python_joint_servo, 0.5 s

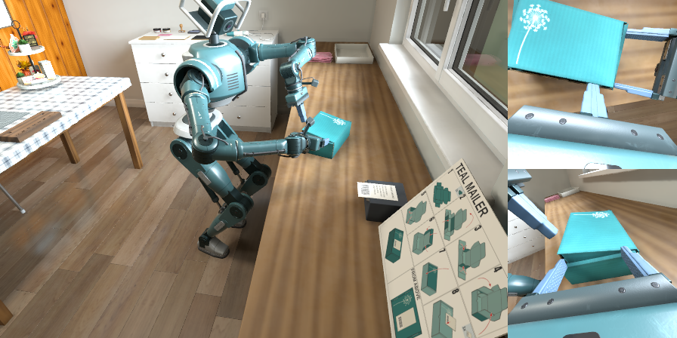R joints 52 54 -64 94 137 -45 -79, 493 -111 82, 15 94 -31, 99 -16 0, 100. L joints 96 12 -92 105 76 -85 84, 431 -39 124, 34 -6 -94, -17 -98 0, 0. Torso joints 282. Base. Camera 705 -1235 694, -32 76 -56, 93 37 -4
right.servo_j([0.900, 0.934, -1.125, 1.640, 2.391, -0.793, -1.374])
right.gripper.move(0.100)
left.servo_j([1.684, 0.209, -1.613, 1.829, 1.326, -1.485, 1.463])
left.gripper.move(0.000)
torso.move(0.282)
base.move(0.000, 0.000, 0.000)

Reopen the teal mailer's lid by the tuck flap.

right.servo_j([0.911, 0.934, -1.137, 1.642, 2.366, -0.795, -1.363])
left.servo_j([1.606, 0.280, -1.691, 1.887, 1.221, -1.416, 1.479])
